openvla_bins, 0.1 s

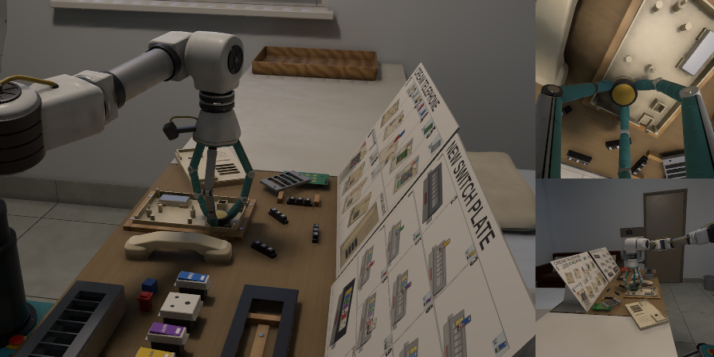R -93 66 1085, -3 92 40, 15 -39 91, 37, tips 0 -26 199, 20 11 199, -22 13 199. Camera 1295, 2 -92 -40

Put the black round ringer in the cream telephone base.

128 128 128 128 128 128 33 128 126 129 131 131 129 125 130 130
